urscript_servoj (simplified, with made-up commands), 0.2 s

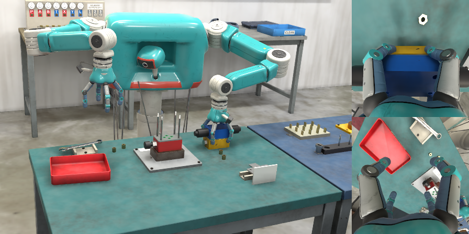R joints 77 56 -59 93 -89 100 132, 496 -253 220, -1 -1 -100, -18 98 0, 103, tips 0 -58 123, 58 0 123, 0 58 123, -58 0 123. L joints 63 51 -77 113 -107 80 40, 389 196 33, 0 1 -100, 82 -57 -1, 76, tips 0 45 123, 45 0 123, 0 -44 123, -44 0 123. Torso joints 471. Base. Camera 1971 -357 707, -92 22 -34, 22 97 5
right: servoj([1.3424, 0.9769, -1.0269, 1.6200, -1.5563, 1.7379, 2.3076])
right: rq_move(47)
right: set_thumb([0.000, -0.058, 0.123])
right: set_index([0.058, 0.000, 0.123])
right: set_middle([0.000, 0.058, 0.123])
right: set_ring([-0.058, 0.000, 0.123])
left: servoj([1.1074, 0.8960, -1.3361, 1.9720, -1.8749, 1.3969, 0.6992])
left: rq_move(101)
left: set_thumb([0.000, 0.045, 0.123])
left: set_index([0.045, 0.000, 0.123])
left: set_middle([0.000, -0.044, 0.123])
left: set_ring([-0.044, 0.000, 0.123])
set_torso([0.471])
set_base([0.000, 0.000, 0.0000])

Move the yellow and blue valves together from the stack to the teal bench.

right: servoj([1.3424, 0.9763, -1.0270, 1.6191, -1.5565, 1.7379, 2.3070])
right: rq_move(46)
right: set_middle([0.000, 0.059, 0.123])
left: servoj([1.1049, 0.8932, -1.3362, 1.9647, -1.8712, 1.3952, 0.6938])
left: rq_move(124)
left: set_thumb([0.000, 0.046, 0.123])
left: set_index([0.046, 0.000, 0.123])
left: set_middle([0.000, -0.045, 0.123])
left: set_ring([-0.045, 0.000, 0.123])
